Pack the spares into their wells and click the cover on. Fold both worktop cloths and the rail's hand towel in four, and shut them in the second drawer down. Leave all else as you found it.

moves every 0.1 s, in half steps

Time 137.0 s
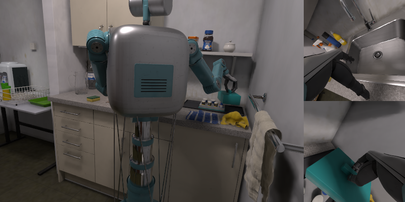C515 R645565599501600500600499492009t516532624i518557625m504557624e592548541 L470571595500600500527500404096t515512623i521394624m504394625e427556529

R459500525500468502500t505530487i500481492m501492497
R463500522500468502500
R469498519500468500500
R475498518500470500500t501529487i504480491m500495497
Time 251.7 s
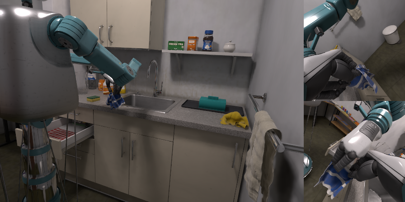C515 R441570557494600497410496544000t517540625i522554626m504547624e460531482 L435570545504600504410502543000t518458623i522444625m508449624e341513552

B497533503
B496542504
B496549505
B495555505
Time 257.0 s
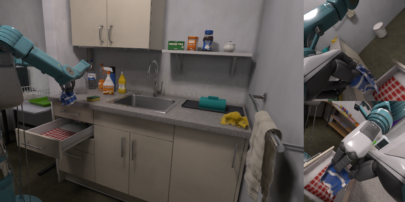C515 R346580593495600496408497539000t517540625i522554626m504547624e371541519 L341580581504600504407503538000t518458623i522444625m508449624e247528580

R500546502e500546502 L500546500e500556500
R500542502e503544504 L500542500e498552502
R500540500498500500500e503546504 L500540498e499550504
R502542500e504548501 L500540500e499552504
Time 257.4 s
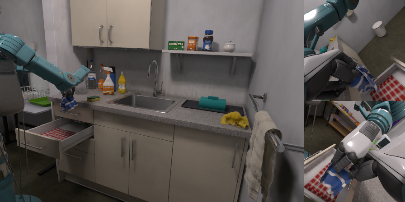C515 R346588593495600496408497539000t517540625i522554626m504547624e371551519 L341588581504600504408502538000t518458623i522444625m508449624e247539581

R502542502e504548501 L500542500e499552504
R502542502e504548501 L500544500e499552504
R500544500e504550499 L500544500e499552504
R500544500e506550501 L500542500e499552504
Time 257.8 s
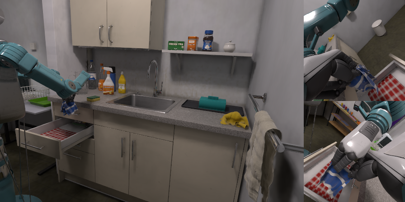C515 R346598593495600495408497539000t517540625i522554626m504547624e372562520 L341599581504600504408502538000t518458623i522444625m508449624e247550581

R500544500e506550501 L500544500e499552504
R500542500e506548501 L500542498e499552506
R500540500e504548501 L498540498498500500500e499550506
R500540500e505548503 L498538500e499548506
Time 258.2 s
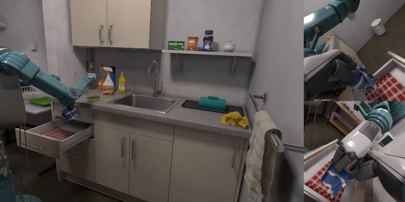C515 R346608593495600495408497539000t517540625i522554626m504547624e374572520 L341608581504600504408503538000t518458623i522444625m508449624e247562583

R500542502e506548501 L500542500e499550506
R500542502e507548503 L500542500e499550508
R500542500e507550503 L500542500e499552508
R502544500e506550501 L500542500e499552508
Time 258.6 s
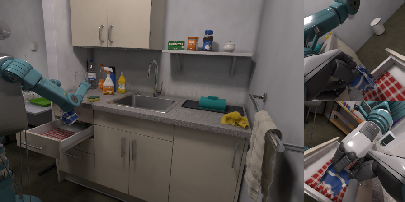C515 R346616593495600495408497539000t517540625i522554626m504547624e375583520 L341616581504600503408503538000t518458623i522444625m508449624e247572584

R502544500e506550501 L500544498e499554506
R500542500e507548503 L500542498e499552506
R500538500e509546503 L500538500e499550508
R500540502e509548503 L500540500e499550508
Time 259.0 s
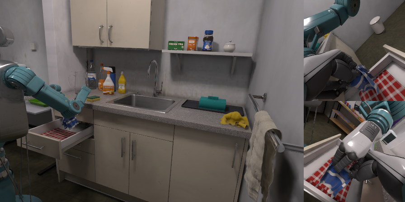C515 R346626593495600495408497539000t517540625i522554626m504547624e376593520 L341626581504600503408503538000t518458623i522444625m508449624e247583586

R500542502e509548503 L500542500e499552508
R500540500e509548503 L498540500e499552508
R500538500e509548503 L500538498e499550508
R500538500e509548503 L500540500e501550508
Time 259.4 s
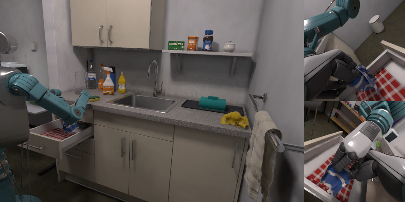C515 R346634593495600495408497539000t517540625i522554626m504547624e378604521 L341634581504600503408503538000t518458623i522444625m508449624e247594587

R500538502e511546502 L500538500e501552508
R500532502e511546504 L500532500e502550510
R500526500e511542504 L500524498e502546512
R502516500502500500500e511528502 L500516500502500500500e501532506
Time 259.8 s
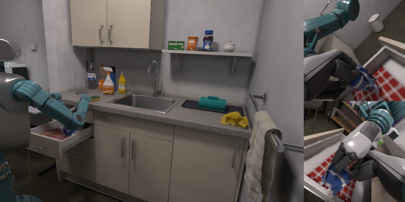C515 R346641593495600495408497539000t517540625i522554626m504547624e380613522 L341641581504600504408503538000t518458623i522444625m508449624e247605590

Re506510501 L500508500e500516500
L500502498
hold
hold
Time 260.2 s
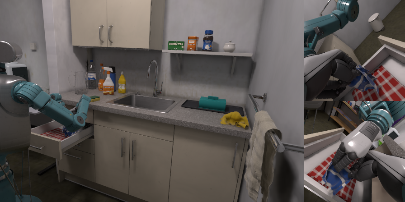C515 R346642593495600496408497539000t517540625i522554626m504547624e381615522 L341642581505600505408503538000t518458623i522444625m508449624e247607590

hold
hold
R498502500
R494504501497498494500 L494504499497498494500
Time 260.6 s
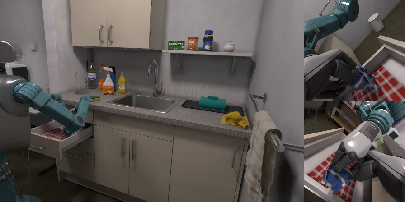C515 R346642593495600496408497539000t517540625i522554626m504547624e381615522 L341642581505600504408503538000t518458623i522444625m508449624e247607590

R488506502494498487500 L488506500494498487500
R484508503493498483500 L484506501493498481500
R482508501493498481500 L484508499493498481500
R482508501493498481500 L482510499491498481500
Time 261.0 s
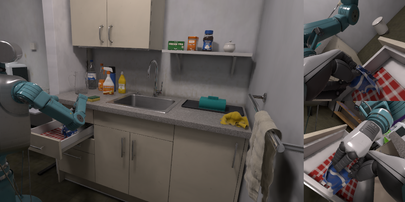C515 R343643593506599491408509537000t517540625i522554626m504547624e379613526 L339643581516599500408515536000t518457623i522444625m508449624e239611588

R482512503493498479500 L482510501491500479500
R482516503493498479500 L482514501491500479500
R480520503493498481500 L482520501493500481500
R480524503493500481500 L480526501493500481500
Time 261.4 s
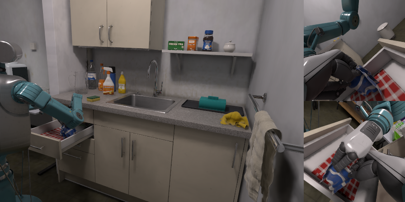C515 R340646593521597486410525535000t517540625i522554626m504547624e376612530 L335646581530595494411531535000t518457623i522444625m508449624e230616584

R480526503493500481500 L480528503493498481500
R482526503493500481500 L482526503493500481500
R486524502494500485500e487490520 L484524501494500485500
R492514503496500490500 L490514502496500490500
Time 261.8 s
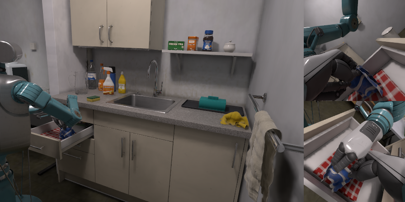C515 R337651594533592481414538534000t517540625i522554626m504547624e371611535 L332651581543590489416544533000t518457623i522444625m508449624e224620579

L496506501
R500500500
hold
hold
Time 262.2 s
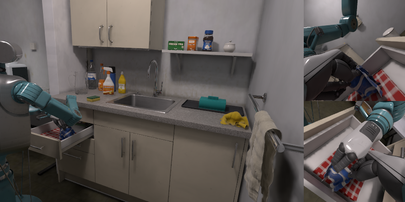C515 R336652594535592481414540533000t517540625i522554627m504547624e371610535 L332652582544589489417545533000t518457623i522444625m508449624e223621579

hold
hold
hold
hold
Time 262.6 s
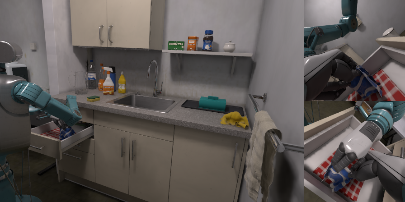C515 R336652594535592481414539533000t517540625i522554627m504547624e371610535 L332652582544589489417545533000t518457623i522444625m508449624e223621579

hold
hold
hold
hold
R493504505 L490504504
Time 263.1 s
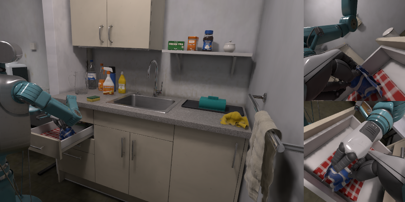C515 R336652594535592481414539533000t517540625i522554627m504547624e371610535 L332652581544589489417545533000t518457623i522444625m508449624e223621579

R483508509e496494511 L481510507
R475510510e496488515 L475512510
R476512512e490490514 L473512510
R476514512 L473514510498500502500
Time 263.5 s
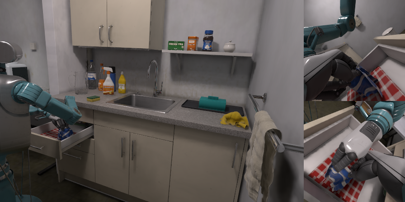C515 R332654596535592480414539533000t517540625i522554627m504547624e370609538 L327654584544589489417545533000t518457623i522444625m508449624e219621578

R475516510 L475516510
R476516512 L475518510
R478518512 L475518510
R477518510 L477518508
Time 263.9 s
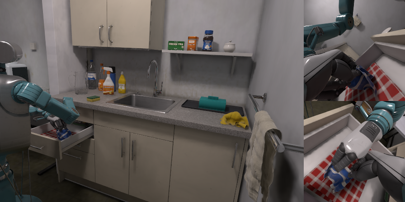C515 R327657598535592480414540533000t517540625i522554627m504547624e365609540 L322658586543589488417545532000t518457623i522444625m508449624e216621577

R477520510 L477520508
R479520509 L477522508
R481522509 L479522507
R481522509 L481522507
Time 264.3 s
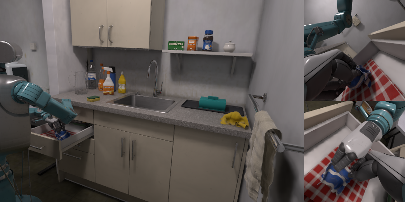C515 R323661600535592480414540533000t517540625i522554627m504547624e360609542 L318661587543589488417545532000t518457623i522444625m508449624e213621576

R481522509 L479522507
R479522507 L479522507
R481524507 L479524507
R479522509e485492506 L479522507
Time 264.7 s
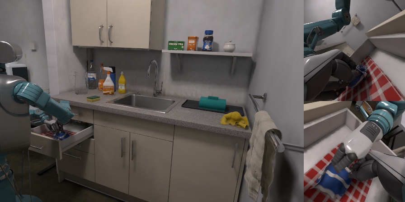C515 R318666601535592480414540533000t517540625i522554627m504547624e355610543 L314666589543589488417545532000t518457623i522444625m508449624e211622574

R481520509e488488512 L479522507
R481518507e488488512 L479518507
R483516507e487492508 L481516505
R489508506e491494506
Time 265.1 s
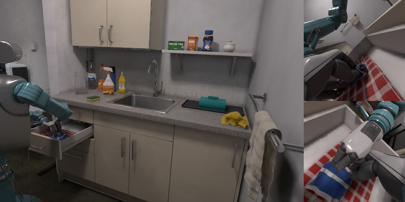C515 R314671603535592480414540533000t517540625i522554627m504547624e352607546 L309671591543589488417545532000t518457623i522444625m508449624e209623573

Re498498500 L496502501
hold
hold
Rt505547469m502485491 Lt504461475m497512493
Rt503535480i497475487m501494495 Lt501472485i498522489m497506496
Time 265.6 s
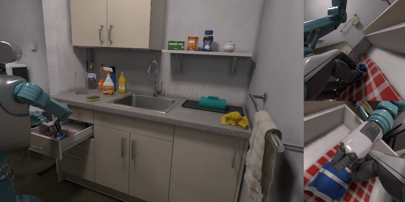C515 R313671603535592481414539533000t517540625i522554627m504547624e352607546 L308671591543589488417545532000t518457623i522444625m507449624e209623573

Rt499507495i499499497m500510499 Lt498497497i499503497m497493500
Rt498486499i499514499m500516500 Lt497516502i500489500m498486501
Rt498482500i499516499m500521502 Lt498520502i501487500m499482502
Rt498481502m501518502 L500500500t499519502i501487501m499486502
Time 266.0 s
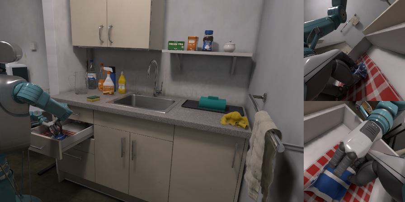C515 R313671603535592481414539533023t515528624i521567625m504566625e352607546 L308671591543589488417545532024t515472624i521433625m504433625e209623573

Rt499492501i500505500m501508501 Lt500508501i500495501m500494501
Rm500501500 Lt500501500i500499500m500499500
Rt500501500m500498500 Li500501500m500501500
Ri500499500
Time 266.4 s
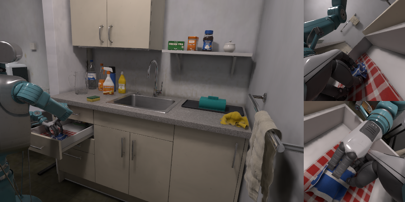C515 R313671603535592481414539533030t515524624i521569625m504569625e352607546 L308671591543589488416545532030t515476624i521431625m504431625e209623573

Rm500499500
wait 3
R500498500502500502500 L500498500
R496490503503500504500 L496490501502500502500
R493480507503500506500e509488505 L490480502503500506500
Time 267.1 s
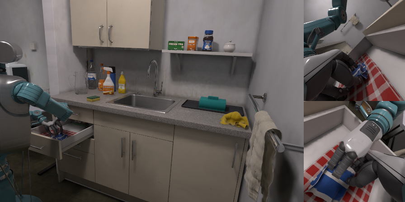C515 R313670604534592482414538534030t515524624i521569625m504569625e353607546 L308670591543590488416544533030t515476624i521431625m504431625e209622573

R487466508504500510500e517482507 L486468500506500509500
R489460506505500515500e526490500 L486460498506500513500
R492456503507500521500e535500490 L489456498507500519500
R496454501510500523500 L493452497510502523500
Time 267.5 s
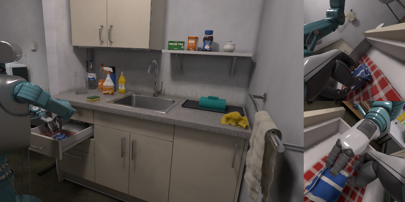C515 R310661605522597487410525535030t515524624i521569625m504569625e358605546 L305661591532595494412532535030t515476624i521431625m504431625e204617577

R499454496510500525500 L497452494510502525500
R501456494508500525500 L499454494508500525500
R501464494507500521500 L501462494507500521500
R499474496505500517500 L501472496506500515500
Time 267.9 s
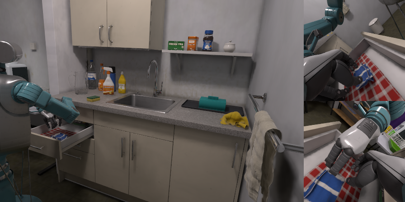C515 R310652604506600493407508536030t515524624i521569625m504569625e365607541 L304652590516599500408514537030t515476624i521431625m504431625e206611584

R500486498 L502486498503500508500
hold
R500500500500500500500
hold
L500500500
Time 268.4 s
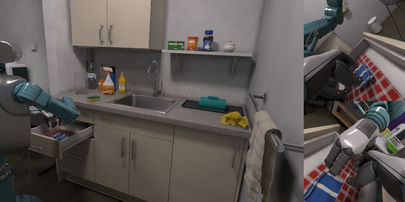C515 R309651604503600494407505536030t515524624i521569625m504569625e367608540 L304651590514599501408512537030t515476624i521431625m504431625e207610585

R500496500 L500494500
R500486500e495488497 L498486500e500484500
R500474500e491478493 L498476500e499472496
R500466498502500500500e487466492 L500468500e503466491
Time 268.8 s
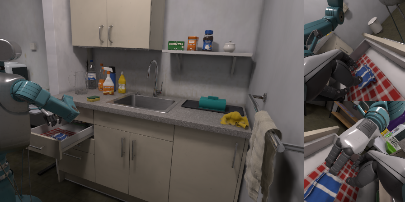C515 R309647604503600494407505536030t515524624i521569625m504569625e366605540 L304647590514599501408512537030t515476624i521431625m504431625e207607585

R500462500e486458490 L502462498e504462489
R500454502e487452492 L500454500e502456489
R500448500e487450494 L500448500e503454491
R500448498e489450494 L500448500e503454491
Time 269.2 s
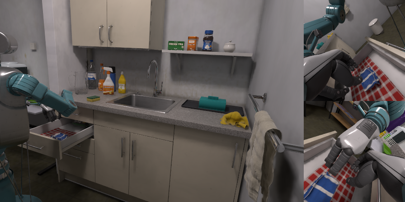C515 R310637604503600494407505536030t515524624i521569625m504569625e363596538 L304637590514599501408512537030t515476624i521431625m504431625e207598583

R500454500e489450494 L500452500e503454491
R500458500e487452494 L500458500e502456489
R500460500e487452494 L500460500e502458489
R500458500e489452494 L500458500e502456489
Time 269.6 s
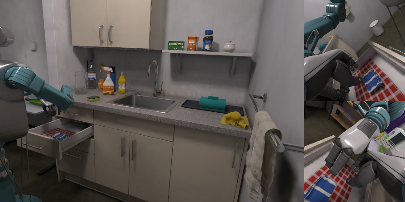C515 R310627604503600494407505536030t515524624i521569625m504569625e361585537 L304628590514599501408512537030t515476624i521431625m504431625e208589581

R500456500e489452494 L500456500e503456491
R500458500e489452494 L500458500e503456491
R500458500e489452494 L500458500e503458491
R500458500e487454496 L500460500e503458491
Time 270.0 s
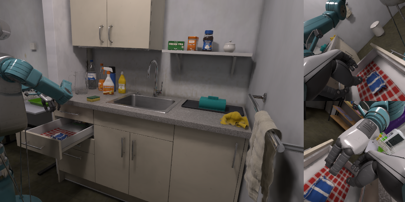C515 R309619604503600494407505536030t515524624i521569625m504569625e358575536 L304619590514599501408512537030t515476624i521431625m504431625e209579579

R500462500e487454496 L500460500e503458491
R500462500e489454496 L500462500e503458491
R500458500e489454496 L500458500e503458491
R500460500e489454496 L500460500e503458491
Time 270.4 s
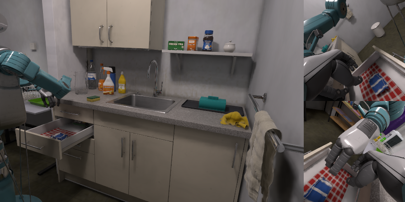C515 R310609604503600494407505536030t515524624i521569625m504569625e356565535 L304609590514599501408512537030t515476624i521431625m504431625e209570577

R500458500e489452496 L500458500e503458491
R500458500e489452496 L500458500e503458491
R500456500e489452498 L500456500e503456493
R500458500e489452498 L500458500e503458493
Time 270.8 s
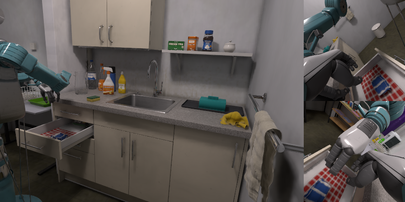C515 R310600604503600494407505536030t515524624i521569625m504569625e353555534 L304600590514599501408512537030t515476624i521431625m504431625e210561576

R500460500e489454498 L500460500e503458493
R500462500e488454498 L500462500e503460493
R500460500e488454498 L500460500e503460493
R500458500e489454498 L500458500e503460493
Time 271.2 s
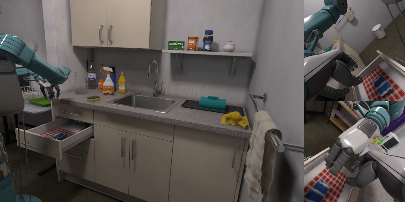C515 R310593604503600494407505536030t515524624i521569625m504569625e351545533 L304593590514599501408512537030t515476624i521431625m504431625e211552574

R500460500e489454498 L500460500e503460493
R500460500e489454498 L500460500e505460493
R500462500e488454498 L500462500e505460493
R500468500e486454498 L500468500e505462491
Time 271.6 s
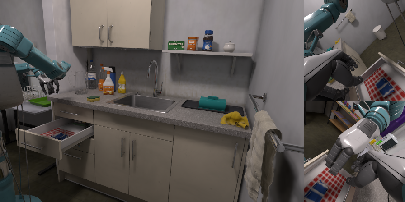C515 R310584604503600494407505536030t515524624i521569625m504569625e349535533 L304584590514599501408512537030t515476624i521431625m504431625e211544573

R500478500e488466498 L500478500e505472493
R500488500e492482499 L500486500e503488495
R500496500498502500500e496496501
hold
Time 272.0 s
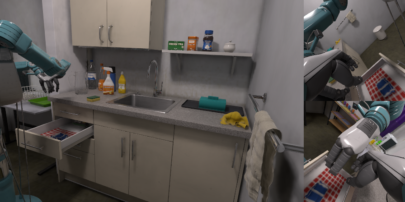C515 R310582604503600493407505537030t515524624i521569625m504569625e347530532 L304581590514599501408512537030t515476624i521431625m504431625e212540571

R500498500500500500500
hold
hold
R506498497500506500500 L498500502500496502500
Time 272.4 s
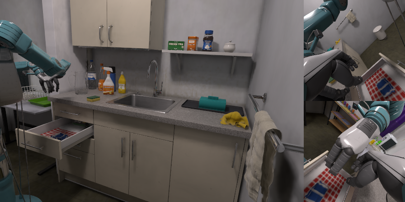C515 R310581604503600494407505537030t515524624i521569625m504569625e347530532 L304581590513599501408512537030t515476624i521431625m504431625e212540571

R511498494502512500500 L495498505498490502500
R520498487502518500500e543522475 L491496506498486502500
R525496482502524502500e553526465 L489496508498482502500
R531496477504530501500 L485496510499476504500
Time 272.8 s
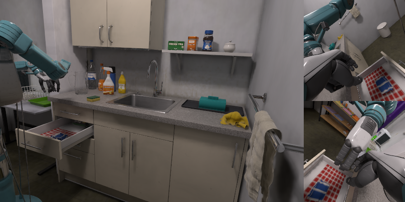C515 R314581601502600495414504551030t515524624i521569625m504569625e354535527 L302581592511599501404510525030t515476624i521431625m504431625e210540571

R533496476504534501500 L484496513497474505500
R533494476504536501500 L482496513497474505500
R535494476505536503500 L482496513499474504500
R535494476505536503500 L484494513499474504500
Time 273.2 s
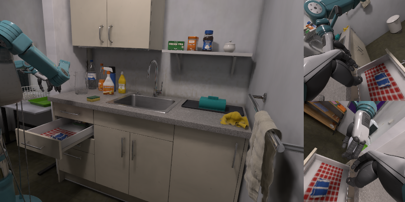C515 R321580596499600499430501572030t515524624i521569625m504569625e363542517 L298580594508600502400507506030t515476624i521431625m504431625e205540570

R534496474504534501500 L484494513499474504500
R533496476504534499500 L482496513497470505500
R531496477504536501500 L482496515497468505500
R527496479504536501500 L488494516499466504500
